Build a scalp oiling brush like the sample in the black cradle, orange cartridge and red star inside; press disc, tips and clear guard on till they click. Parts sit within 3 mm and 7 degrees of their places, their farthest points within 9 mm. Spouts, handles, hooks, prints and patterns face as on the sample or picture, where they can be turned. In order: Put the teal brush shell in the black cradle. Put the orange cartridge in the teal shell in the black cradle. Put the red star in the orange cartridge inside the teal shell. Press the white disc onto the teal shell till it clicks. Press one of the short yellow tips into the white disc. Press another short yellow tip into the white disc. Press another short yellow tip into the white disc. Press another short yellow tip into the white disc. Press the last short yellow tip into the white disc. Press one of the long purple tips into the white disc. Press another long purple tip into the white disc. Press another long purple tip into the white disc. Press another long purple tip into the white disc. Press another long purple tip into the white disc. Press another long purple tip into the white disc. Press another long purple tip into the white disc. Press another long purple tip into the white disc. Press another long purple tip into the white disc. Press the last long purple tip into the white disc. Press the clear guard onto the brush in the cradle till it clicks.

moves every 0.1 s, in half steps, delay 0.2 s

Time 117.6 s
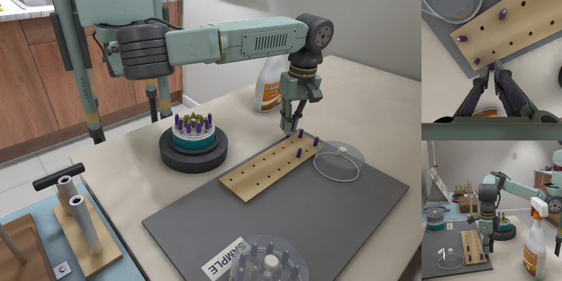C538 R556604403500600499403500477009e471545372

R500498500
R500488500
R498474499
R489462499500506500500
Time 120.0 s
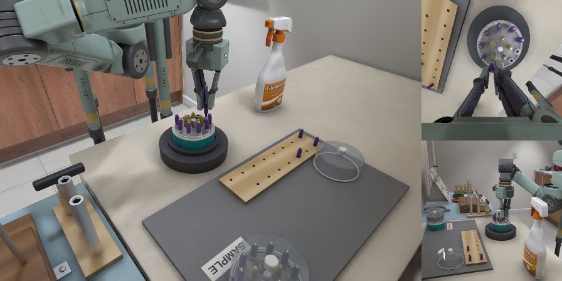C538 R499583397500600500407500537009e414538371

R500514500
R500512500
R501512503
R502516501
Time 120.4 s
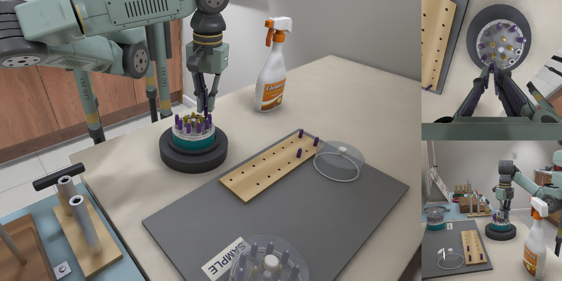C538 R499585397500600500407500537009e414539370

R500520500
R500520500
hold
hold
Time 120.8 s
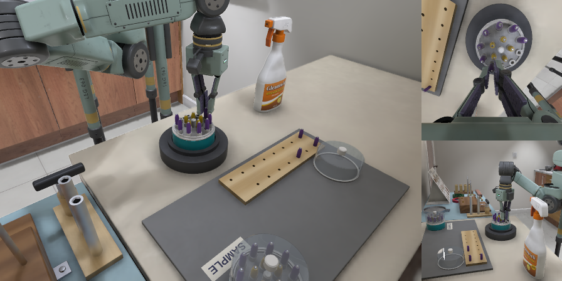C538 R499587397500600499407501537009e414539370

R500506500
R500502500502500501510
R500500500502500501505
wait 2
R502496501
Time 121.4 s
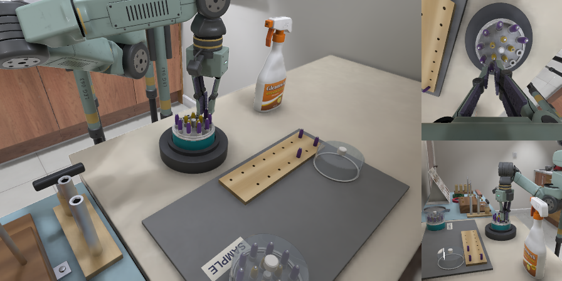C538 R499587397500600500407500537014e414539370

R503480499
R505460498
R523456494500498500500
R548464486500498500506
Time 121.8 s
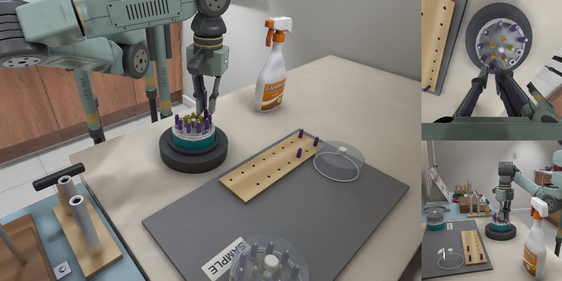C538 R499584397500600500407500537014e414537371

R574480479500498500500e570486491
R590494474e585494487
R598510471498498499500e592506486
R599524469498498499500e596534479
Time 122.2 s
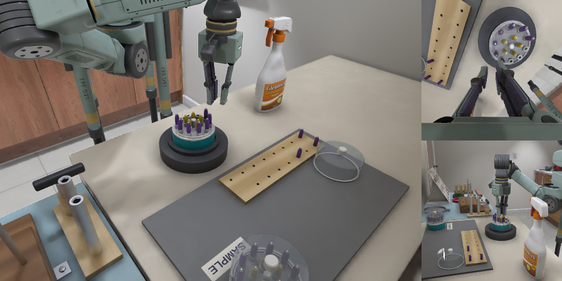C538 R511577394500600500407500536020e428534370

R599538469498496499500e596546479
R600548470
R598552471
R598554471499498497500
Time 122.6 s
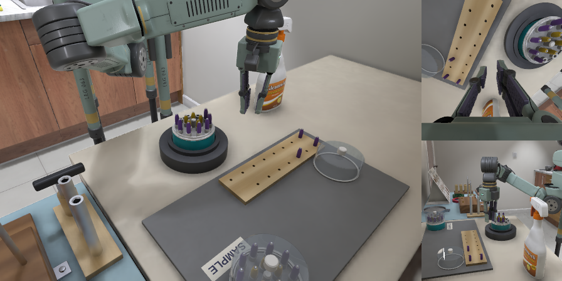C538 R534584387499600500406499534020e448541367

R593554471
R585550474499498497500
R561542482499498497500
R534534490498498499500
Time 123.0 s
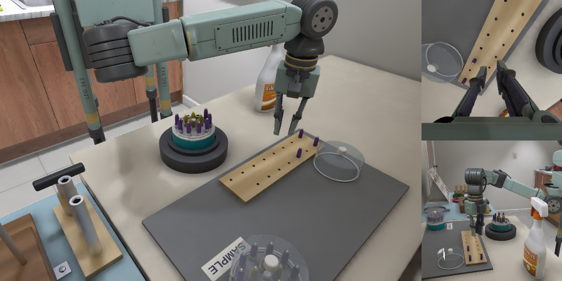C538 R553595382499600501406499533020e465547369

R513520496
hold
R500500500
hold
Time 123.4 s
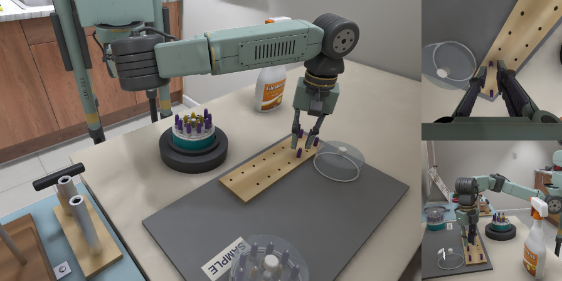C538 R558599381499600500405499532020e469549369

R500504500
R500516500
R500528500
R500522500
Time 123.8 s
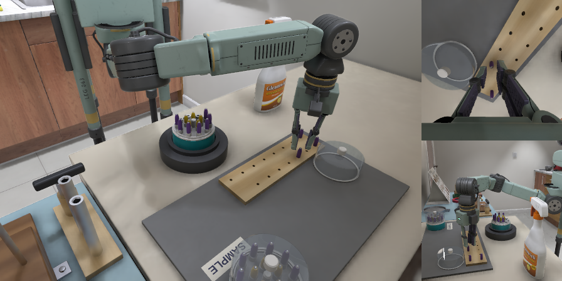C538 R558601381500600500405500532020e469550369

hold
hold
R500500500501500498480
hold
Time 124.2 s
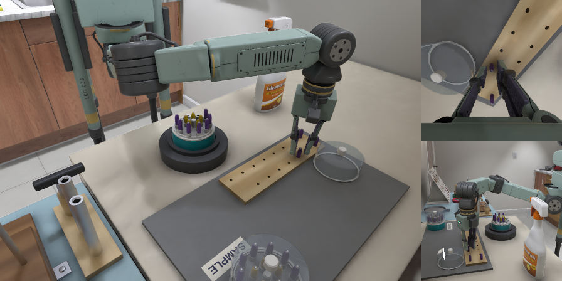C538 R558603381500600500405500532020e469551369

hold
hold
hold
hold
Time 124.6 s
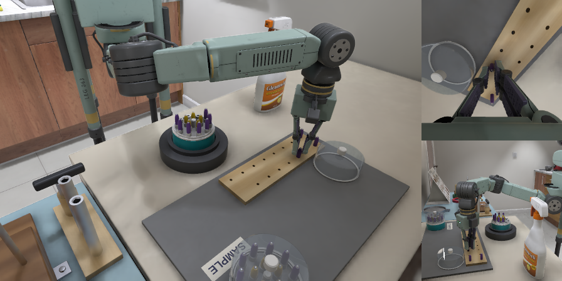C538 R558603381500600500405500532010e468551368

R500498500
R500488500
R499472502
R491458504500498500500
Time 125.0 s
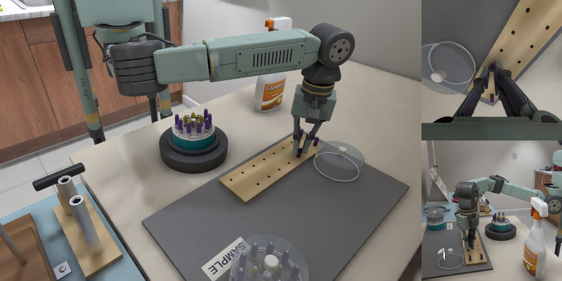C538 R558603381500600500405500532009e468550369

R478450507
R452444514499498502500e462476496
R427442524499496502500
R409442528500496500500
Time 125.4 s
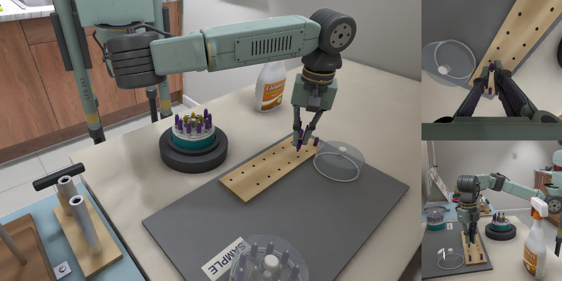C538 R554594382501600500405501531009e464546369

R401442531502496501500
R400444532501496503500
R400446532503496504500
R400452534501496503500
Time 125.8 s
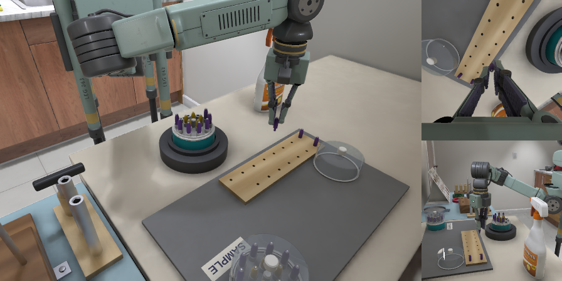C538 R533581388501600499404501528009e447539367

R400460532502496501500e422494503
R399472531502496501500
R401484531503496504500
R404502530503496504500
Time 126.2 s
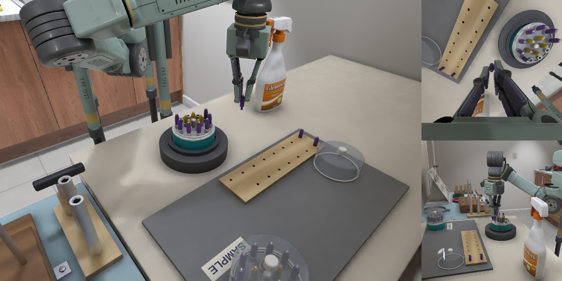C538 R513572394501600499403502525009e430537368

R414518528501496503500
R438534520502496501500e446532500
R465542511e473532495
R487544504e488526494
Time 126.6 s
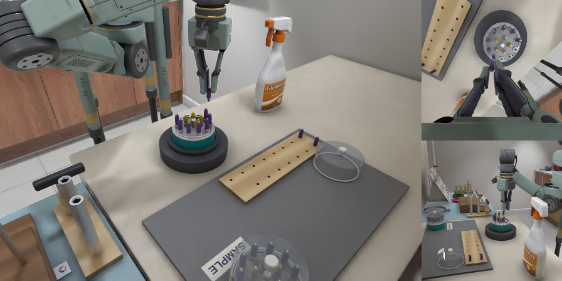C538 R495575400501600499403501523009e415541369

R495540502e494520495
R499526502
hold
hold
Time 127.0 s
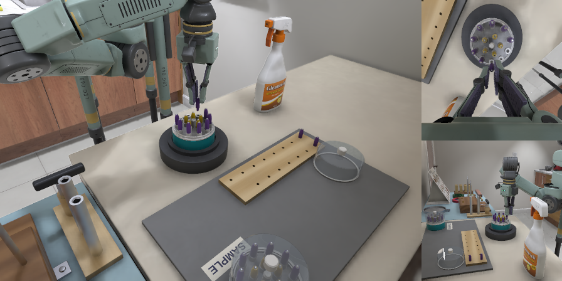C538 R493582400500600500402500522009e413546368

hold
R500502500
R501504498
R501510498
R501514498
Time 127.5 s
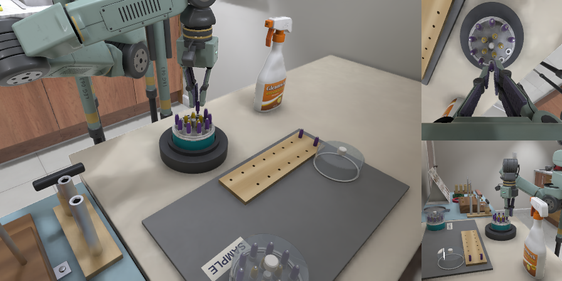C538 R494583400500600500403500522009e412546368

R499512502
R499510502
R500514500
R500518500
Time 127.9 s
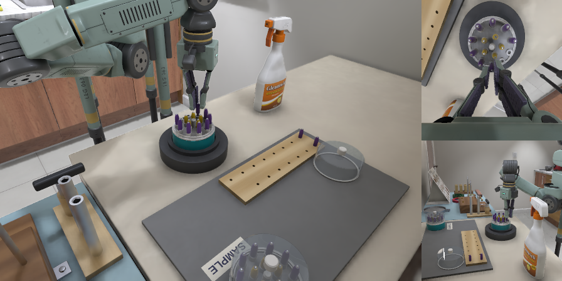C538 R494585400500600500403500522009e412546367

R500516500
hold
hold
R500504500
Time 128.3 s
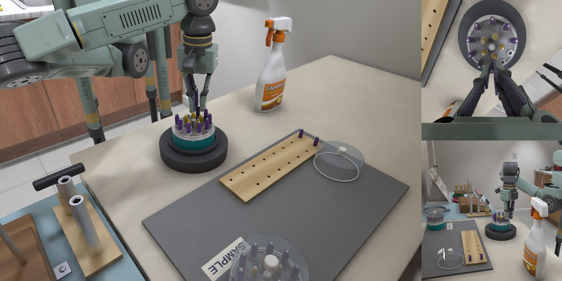C538 R494587400500600500403500522009e412547367

R500500500500500500510
R500498500500500500505
hold
hold
R500496500
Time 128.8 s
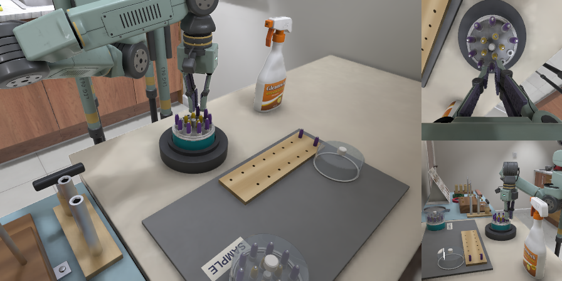C538 R494586400500600500403500522014e412547367

R500476500500498500500
R504454500
R527446500500494500500
R549452500500490500506e560472497
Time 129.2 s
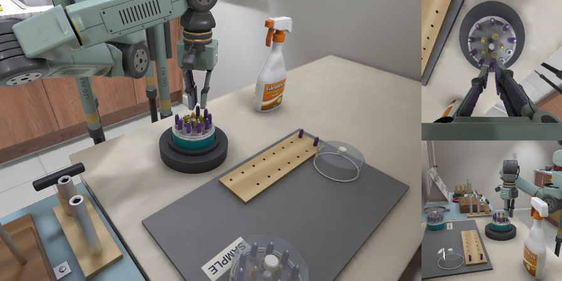C538 R494580400500600500402500521014e413544368

R574470500500488500500e582476493
R591490502500488500500e593480494
R600508502500486500500e599488495
R603520501500486500500e598498496
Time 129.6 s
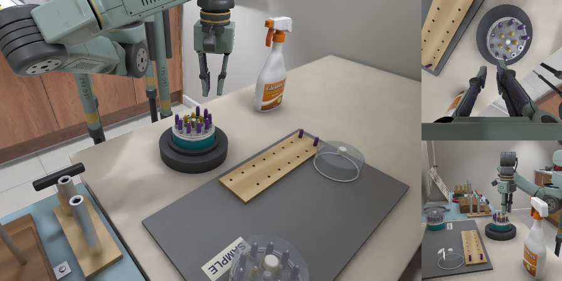C538 R510575401500600500401500512020e428539367

R601532500498488499500e593506498
R601540500499488497500e591514502
R601546500499488497500e590520503
R603550501499486497500
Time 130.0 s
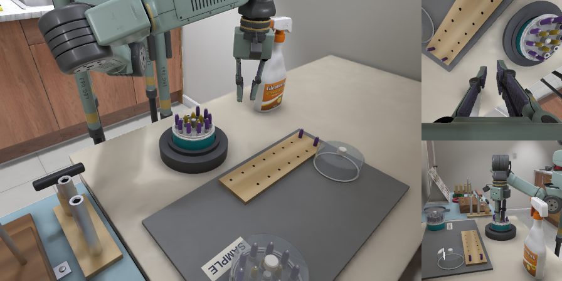C538 R531581401499600500400499503020e448540367

R603552501499486497500
R601552500499486497500
R595550499499488497500
R587546502499488497500
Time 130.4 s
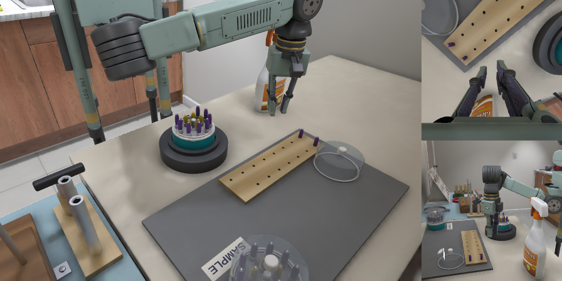C538 R552592402499600500400499493020e467545370

R563538500499490497500
R536530500498492499500
R514518498
hold
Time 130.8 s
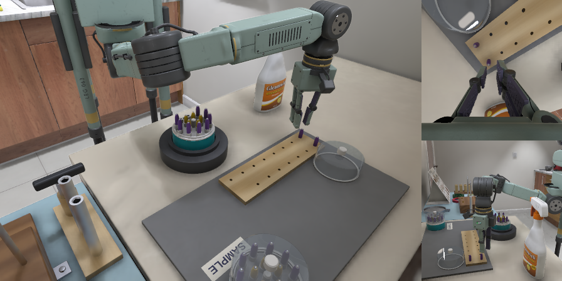C538 R563598402499600500401499487020e479549374

R500502500
hold
R500502500
R500512500
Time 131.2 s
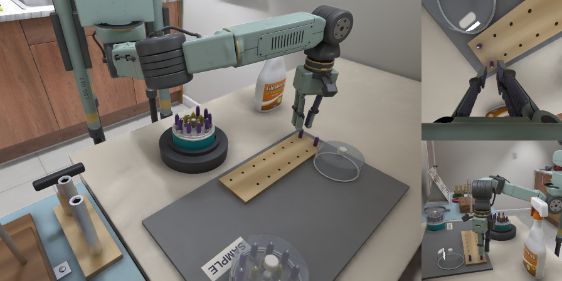C538 R564599402500600499401500487020e479550374

R500524500
R498526499
R498520499
hold
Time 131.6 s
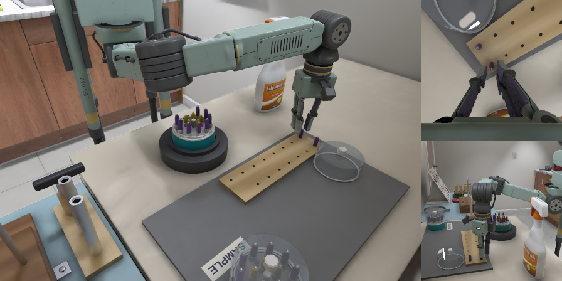C538 R564603402500600500401500487020e479551373

R500504500
hold
R500500500501500498480
hold
hold
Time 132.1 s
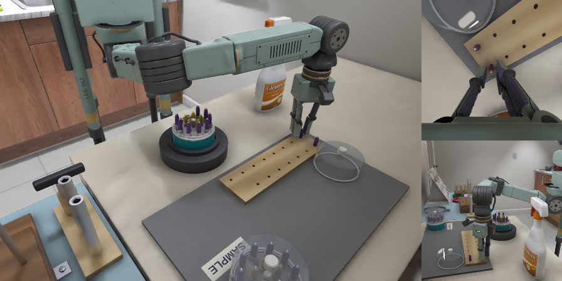C538 R564604402500600500401500487020e478552373

hold
hold
hold
hold
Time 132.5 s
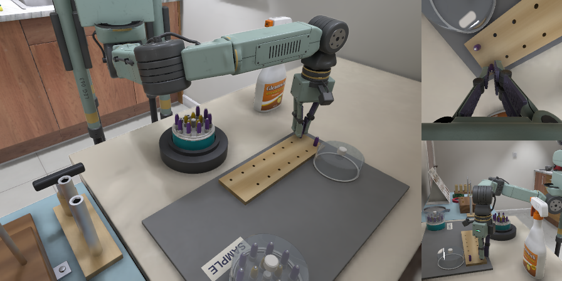C538 R564604402501600500401501487009e478552373

hold
R500494500
R500482500
R496468500500498500500
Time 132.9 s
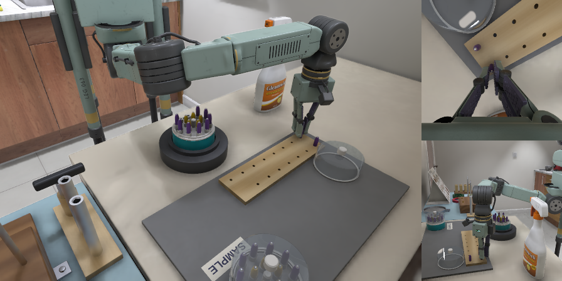C538 R564604402501600500401501487009e478552373

R487460500499496502500
R464454500499494502500
R436450499500492500500e448482483
R411446498500490500500
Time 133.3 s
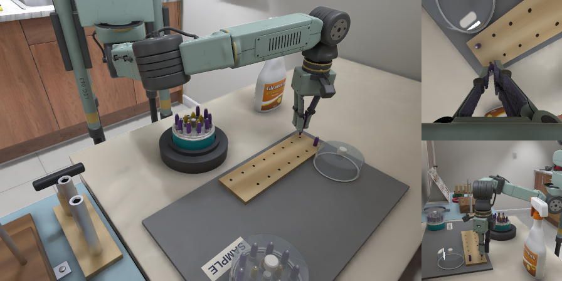C538 R562598402500600500401500485009e476548373

R400444498502490501500
R397444499501490503500
R397446499501490503500
R397450499501490503500e416490489
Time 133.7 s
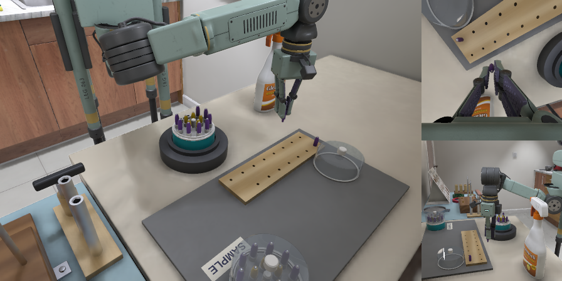C538 R544586401501600499402501478009e459543368

R395454498501490503500e417496491
R395460498501490503500e416500493
R395466498501490503500e414504497
R398476497501490503500e405496506
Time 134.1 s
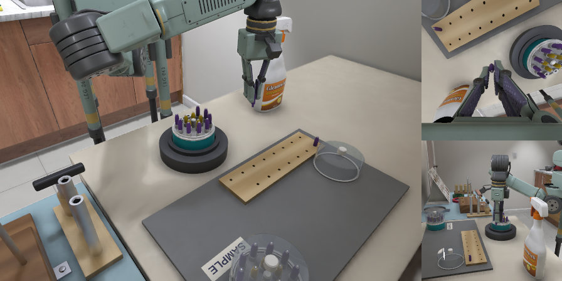C538 R519575401501600499404501471009e440542366

R395488498501490503500e393490515
R402502499502490501500e395502516
R404516498502490501500e393506524
R424530499503490504500e413514521
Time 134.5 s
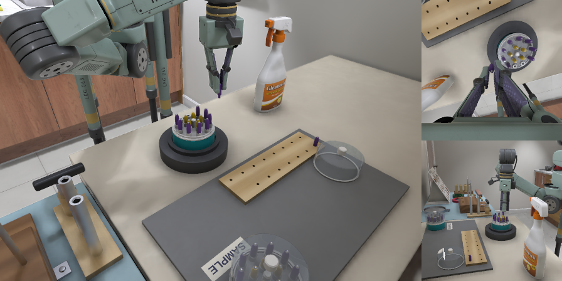C538 R501572400501600499406500465009e419541368

R451540500501492503500
R477544502
R491544500e482516500
R498532499e486498506
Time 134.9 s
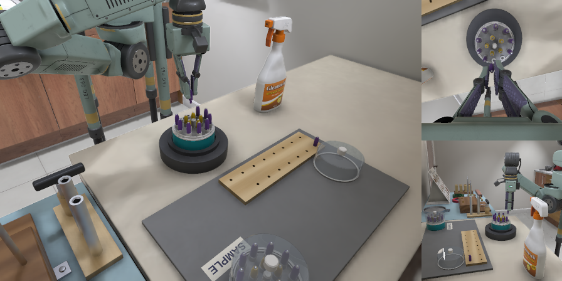C538 R487578400500600500409500459009e406546370

R500516500
hold
hold
hold
